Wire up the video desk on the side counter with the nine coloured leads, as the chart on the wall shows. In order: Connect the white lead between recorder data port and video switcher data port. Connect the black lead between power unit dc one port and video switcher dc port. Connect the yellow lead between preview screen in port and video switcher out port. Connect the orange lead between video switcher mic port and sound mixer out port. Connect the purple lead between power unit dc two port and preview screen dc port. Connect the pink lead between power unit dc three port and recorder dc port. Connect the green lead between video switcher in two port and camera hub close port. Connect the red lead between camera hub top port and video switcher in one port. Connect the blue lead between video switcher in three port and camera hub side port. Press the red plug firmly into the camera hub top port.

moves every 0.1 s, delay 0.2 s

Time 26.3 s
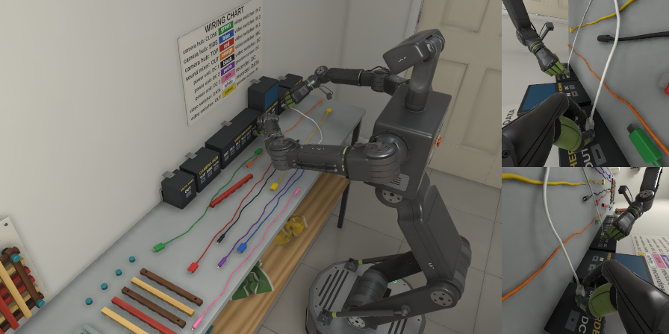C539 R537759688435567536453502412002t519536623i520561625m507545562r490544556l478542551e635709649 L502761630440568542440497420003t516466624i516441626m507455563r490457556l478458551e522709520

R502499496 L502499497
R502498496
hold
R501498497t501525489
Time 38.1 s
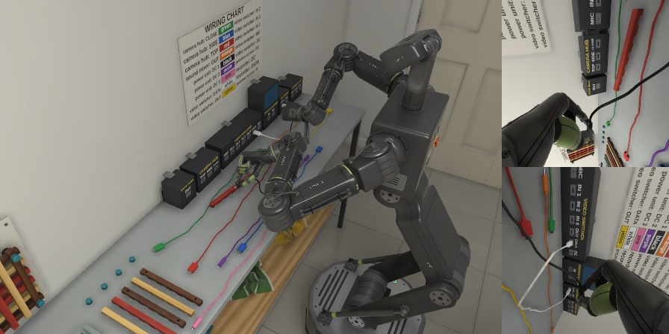C539 R540733616525556579405500530000t516537624i516559626m506545563r490543556l478542551e589674630 L487733513446556438575500434001t515465624i517443626m506455563r490457556l478458551e515710455

B498489500
B495477500
B493464500
B492454499
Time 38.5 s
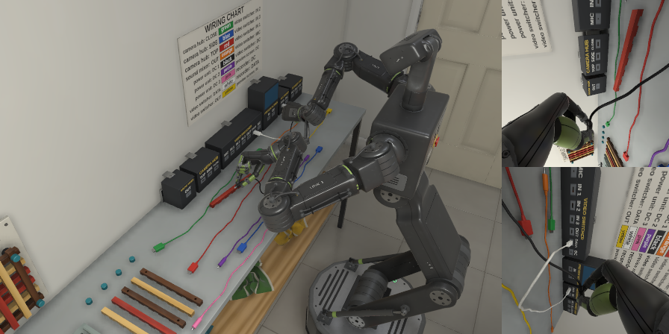C539 R541733617525555579405500530000t516537624i516559626m506545563r490543556l478542551e592674634 L488734515446557438576500434001t515465624i517443626m506455563r490457556l478458551e518710458

L504497504499500501500t503487496i501512496 B490446499
B489441499
B489440499
B489441499
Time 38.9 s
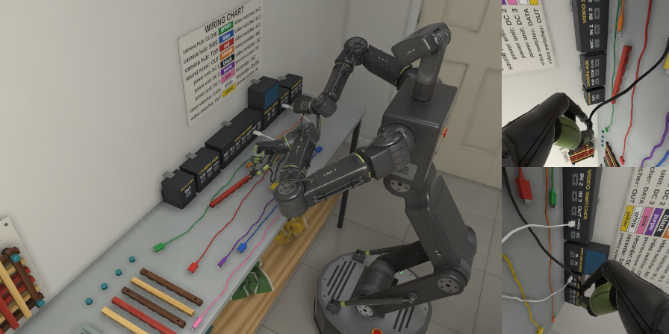C539 R557733635525556579405500531000t516537624i516559626m506545563r490543556l478542551e608674652 L504733533445556438575500434001t515465624i516443626m506455563r490457556l478458551e533710477

B490445499
B491451499
B492460500
B495472500
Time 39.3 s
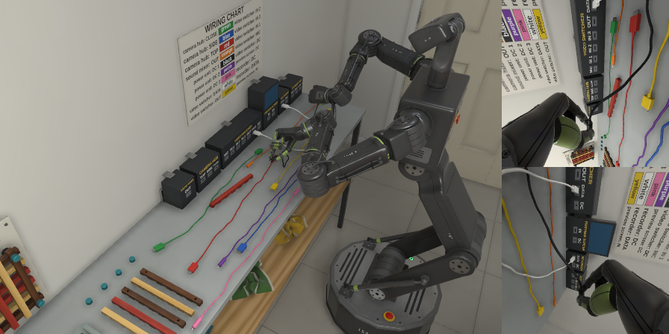C539 R575733655526556579405500531000t516537624i516559626m506545563r490543556l478542551e624674670 L521733552445556438575500434001t516465624i516443626m506455563r490457556l478458551e549710495

B497485500
hold
hold
hold
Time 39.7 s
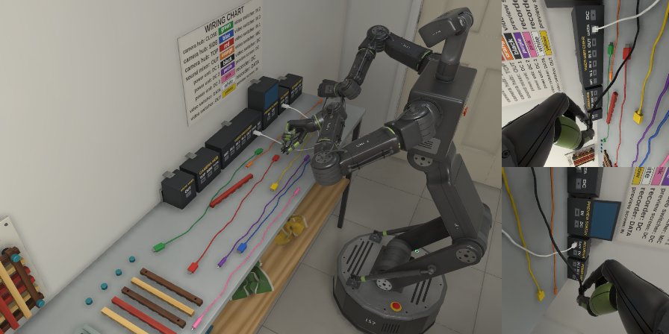C539 R582733663525556579405500531000t516537624i516559626m506545563r490543556l478542551e630674676 L528733561445555438575500434001t516465624i516443626m506455563r490457556l478458551e555710501

hold
hold
hold
Lt500488496i502513495
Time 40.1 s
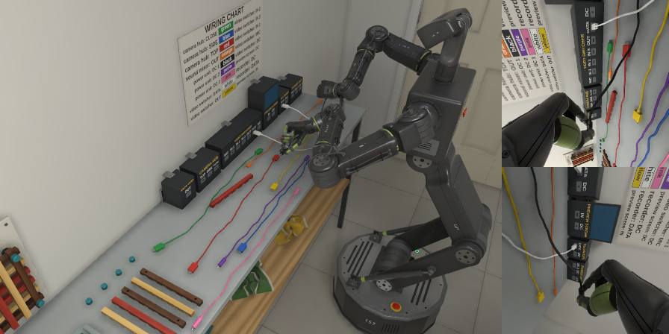C539 R581733661526555579405500531000t516537624i516559626m506545563r490543556l478542551e630674676 L527733559445556438575500434001t516465624i516443626m506455563r490457556l478458551e555710501

hold
hold
hold
hold
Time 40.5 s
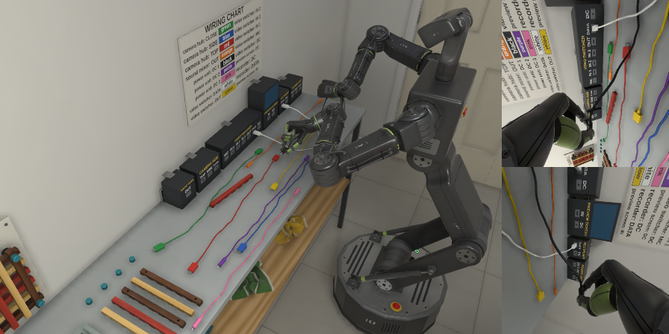C539 R581733662526556579405500531000t516537624i516559626m506545563r490543556l478542551e630674676 L528733560445556438575500434001t516465624i516443626m506455563r490457556l478458551e555710501

hold
R501497502500498500500 L502497503500502500500
R501495504500495500500e506489503 L502494507500505500500
R501492507500492500500e511485506 L503491512500509500500
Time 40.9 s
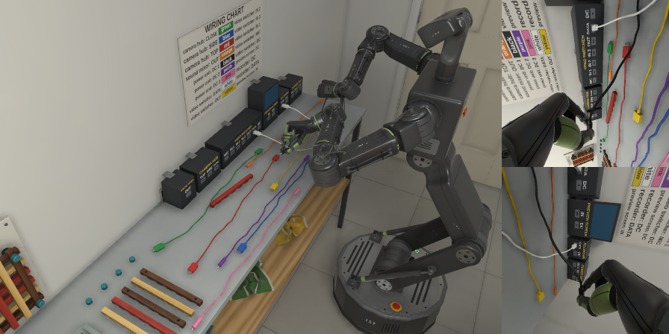C539 R581733662525556579405500530000t516537624i516559626m506545563r490543556l478542551e630674676 L528733560445556438575500434001t516465624i516443626m506455563r490457556l478458551e555710501

R501488510500488500500 L503488517500512501500
R501486513499485501500 L503485522500515501500
R500485515499483501500 L504484526500518500500
R500484515500482500500 L504483526500519500500
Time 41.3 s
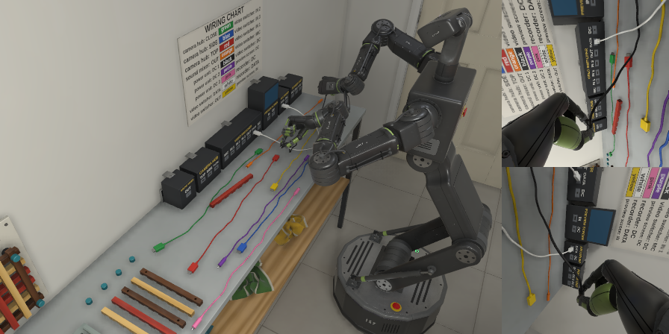C539 R580729665513555582401500516000t516537624i516559626m506545563r490543556l478542551e635669679 L528729566436555447564500423001t516465624i516443626m506455563r490457556l478458551e554708501

R500483515500482500500t502513496i502486495 L503483525500519500500t500486495i502514495
R500484516499482500500t502516495i502484494e543490516 L502484526501519500500t501484494i503516494
R499485517499482500500t502518494i503481493e545494515 L502484527501518500500t501481493i503519493
R499486518499482500500t502521492i504479492 L502486530500518500500t502479492i504521491
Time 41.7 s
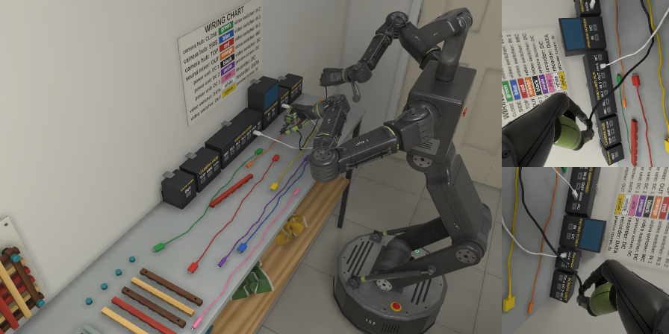C539 R579723672491556583401500489000t516537624i516559626m506545563r490543556l478542551e651664688 L528723579424556467540500408000t515465624i516443626m506455563r490457556l478458551e553705501

R499488519499482500500t502523490i504477490 L502487533500519499500t502477491i505523490
R498488521499482500500t503524489i504474488 L502488534500519499500t502475490i505526489
R497489521498482500500 L502488535501518499500i505525489e496493510
R497489521498482500500e535511505 L502488536501519499500e495491511
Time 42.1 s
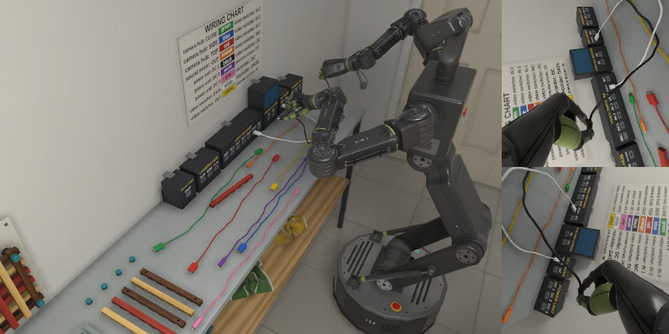C539 R577717682467556576409501459000t516538624i519559626m506545563r490543556l478542551e676664694 L529716596418556492509499400000t515464624i516443626m506455563r490457556l478458551e552702504

R498488521498482500500t504524490e530511503 L501489535500519499500
R498489521499483500500e522504500 L501490534500518499500
R497488520499483501500e513493497 L501489532500517499500
R497489516499486501500e507491497 L500491527500515499500
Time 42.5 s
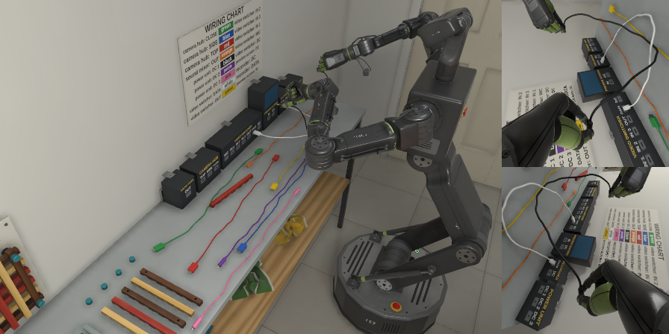C539 R575713691449559563422501437000t516538624i517558626m506545563r490543556l478542551e689667695 L529712613420558515482499402000t515464624i516443626m507455563r490457556l478458551e550698510

R497489514500490501500e502493498 L500492521501512499500
R498493511500492500500t502519493i503480492e500499500 L501494517501510499500
R498494508500493500500t501511497i501488496e499506502 L501495513500507500500t502478491i504523490
R499496505500494500500t501511496e499511503 L501496509500505500500t501485495i503516494
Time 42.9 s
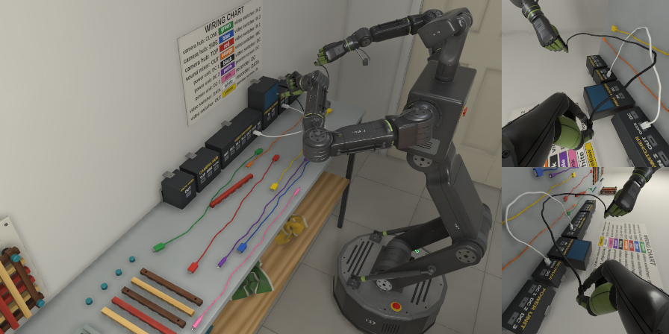C539 R573710697440559553433500425000t517538624i517558626m506545563r490543556l478542551e691664694 L529709623424559528465500406000t515464624i516443626m506455563r490457556l478458551e549696514

R501498502e499508502 L501497504501503500500t501488496i502513495
R501498499e499501500 L500498500
hold
hold
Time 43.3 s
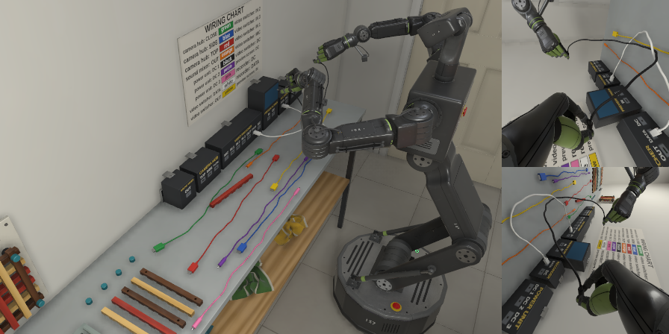C539 R573708699436559549439499421000t517537624i516559626m506545563r490543556l478542551e692667695 L530708627426559533459500409000t515464624i516443626m506455563r490457556l478458551e548695517

hold
hold
hold
R501499497 L501500498
hold
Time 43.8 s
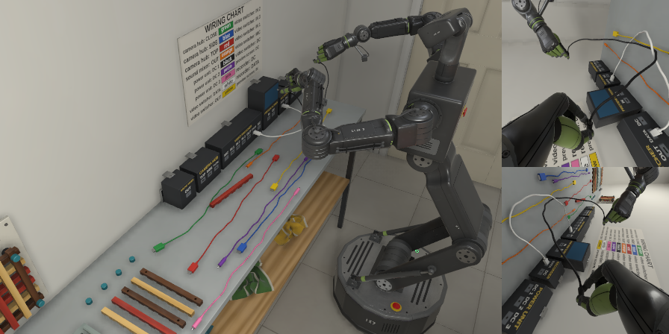C539 R573708699436559549439499421000t517537624i516559626m506545563r490543556l478542551e692667695 L529708627426559534459500409000t515464624i516443626m507455563r490457556l478458551e548695517

hold
L500499498
hold
R500501499500499500500 L500502499499501499500
R498506500501498500500 L499507500
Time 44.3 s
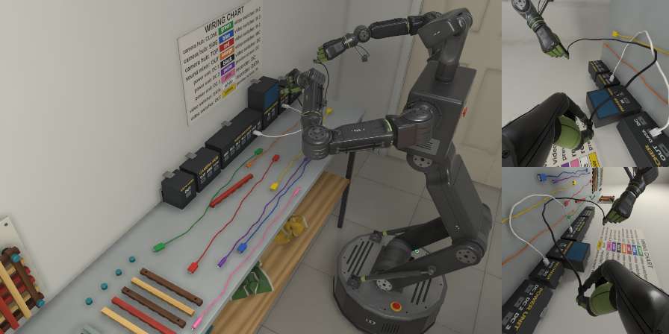C539 R573708698436559549439499421000t517537624i516559626m506545563r490543556l478542551e692667695 L529708627426559534459500409000t515464624i516443626m507455563r490457556l478458551e548695517

R497515503501496500500 L496515501500503500500
R494525504500493501500t500512496 L492526503500505500500
R492535507500491501500 L489536505500506500500
R490542509501489500500 L488543506500508500500
